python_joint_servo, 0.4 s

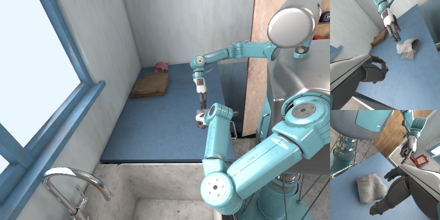R joints 69 53 -67 99 107 -75 -64, 431 -197 953, 0 1 -100, -23 97 1, 89, tips 15 -5 124, 21 98 125, 5 99 125. L joints 65 41 -73 137 39 -76 50, 383 59 970, 5 -5 -100, -77 64 -7, 0, tips 33 -78 95, 29 -110 121, 5 -40 64. Torso joints 327. Base. Camera 248 707 1634, 34 -72 -61, -94 -30 -17
right.servo_j([1.201, 0.923, -1.172, 1.730, 1.872, -1.307, -1.122])
right.gripper.move(0.089)
right.move_thumb(0.015, -0.005, 0.124)
right.move_index(0.021, 0.098, 0.125)
right.move_middle(0.005, 0.099, 0.125)
left.servo_j([1.126, 0.722, -1.279, 2.386, 0.674, -1.326, 0.876])
left.gripper.move(0.000)
left.move_thumb(0.033, -0.078, 0.095)
left.move_index(0.029, -0.110, 0.121)
left.move_middle(0.005, -0.040, 0.064)
torso.move(0.327)
base.move(0.000, 0.000, 0.000)

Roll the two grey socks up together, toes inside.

right.servo_j([1.116, 1.037, -1.134, 1.843, 1.891, -1.159, -1.059])
right.gripper.move(0.056)
right.move_thumb(0.015, 0.012, 0.125)
right.move_index(0.021, 0.079, 0.125)
right.move_middle(0.005, 0.080, 0.125)
left.servo_j([1.131, 0.754, -1.271, 2.398, 0.696, -1.314, 0.854])
left.move_thumb(0.033, -0.079, 0.095)
left.move_index(0.029, -0.109, 0.121)
left.move_middle(0.005, -0.039, 0.065)
